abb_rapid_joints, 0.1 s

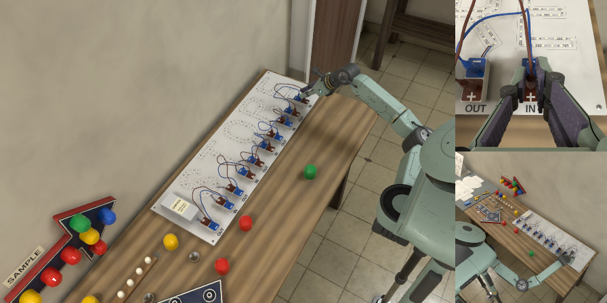R joints 91 84 -73 79 -89 63 -16, 751 -482 871, 69 0 -72, 0 -100 0, 12. Torso joints 569. Base. Camera 250 716 2102, 39 -49 -78, -84 -54 -8
MoveAbsJ [90.9,83.6,-72.7,78.5,-88.8,63.3,-15.6], vmax, fine, tool0;
g_MoveTo 11.5;
Set_torso [569.2];
Set_base [0.0,0.0,0.0];

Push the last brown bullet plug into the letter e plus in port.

MoveAbsJ [86.4,88.7,-74.8,72.4,-87.5,70.9,-14.7], vmax, fine, tool0;
g_MoveTo 9.7;
